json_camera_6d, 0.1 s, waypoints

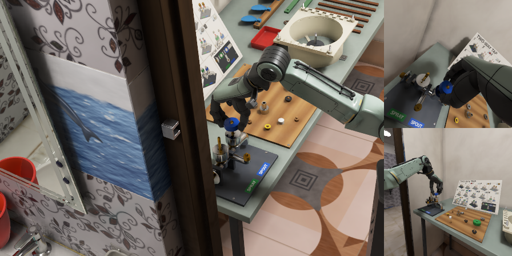R 109 -15 1754, 11 72 69, -84 -30 45, 34, tips 19 28 148, 31 82 150, 8 80 150, -13 51 67. Camera 1347, -10 -72 -68
{"arm": {"position": [0.109, -0.015, 1.754], "rotation": [-0.529, 0.626, -0.573, -0.842, -0.301, 0.449], "gripper": 0.034, "thumb": [0.019, 0.028, 0.148], "index": [0.031, 0.082, 0.150], "middle": [0.008, 0.080, 0.150], "ring": [-0.013, 0.051, 0.067]}}

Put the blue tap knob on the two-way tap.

{"arm": {"position": [0.110, -0.002, 1.767], "rotation": [-0.526, 0.625, -0.576, -0.844, -0.299, 0.446], "gripper": 0.019, "thumb": [0.021, 0.041, 0.146], "index": [0.030, 0.077, 0.149], "middle": [0.008, 0.075, 0.148], "ring": [-0.013, 0.051, 0.068]}}
